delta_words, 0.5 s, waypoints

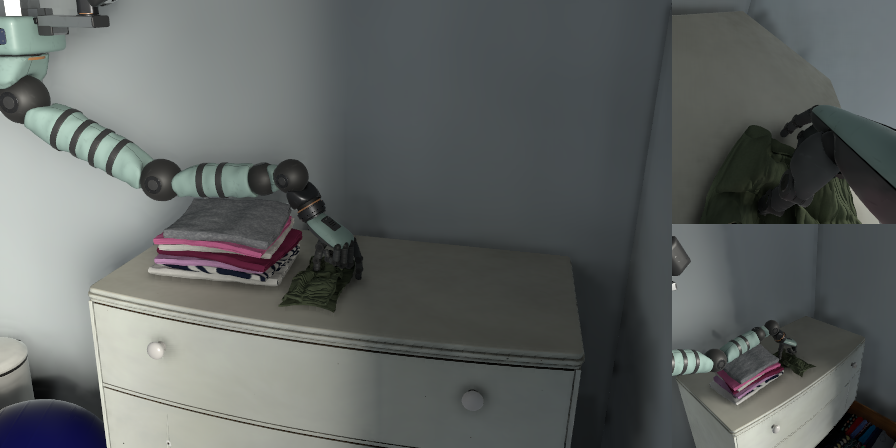R 7 581 1378, -3 100 2, 91 4 -42, 59, tips 15 -5 124, 25 94 126, 5 44 74, -11 40 66, -27 38 59. Base. Camera 1447, 0 32 95, 100 -1 0

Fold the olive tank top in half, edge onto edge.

R left 7 up 36 near 11 tipaway 0 close 14t500512501i499491500m500500500r500500500l500500500 B500500500
